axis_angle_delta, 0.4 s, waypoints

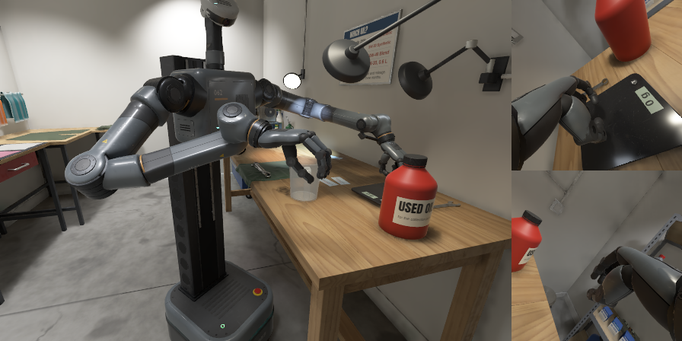R 534 -169 221, 56 10 -82, 81 13 57, 20, tips 17 29 124, 25 65 125, 6 65 124, -14 66 121. L 595 373 73, 0 1 -100, -90 43 0, 14, tips 17 -25 108, 26 -67 109, 6 -44 75, -13 -40 67. Base. Camera 747 -638 389, -60 74 -31, 78 63 0

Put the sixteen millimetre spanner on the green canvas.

right position: -0.2 0.0 0.1; rotation: -0.02 -1.00 0.07 0.1
left position: -0.1 0.0 0.1; rotation: -0.04 -1.00 -0.03 0.1; gripper: 1.4; thumb: 0.0 0.0 0.0; index: 0.0 0.0 0.0; middle: 0.0 0.0 0.0; ring: 0.0 0.0 0.0
base: 7.7 0.0 0.1
